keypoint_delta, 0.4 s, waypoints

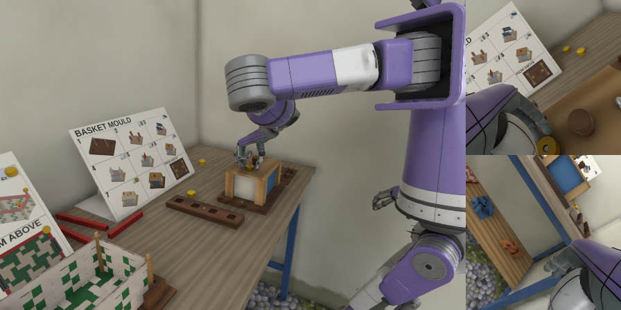R 603 534 877, -6 93 35, -96 -15 25, 96, tips 15 -12 123, 21 106 124, 4 106 125, -13 107 122. L 72 365 865, 0 100 0, 89 0 -45, 34, tips 16 -23 124, 24 -71 126, 6 -72 125, -10 -40 66. Base. Camera 1303, 1 36 93, 100 -4 0

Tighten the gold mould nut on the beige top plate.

R500500500t500500500i500500500r500500500 L501503500495499504501499496t499498500i500502500m500500500r500500500 B500500500
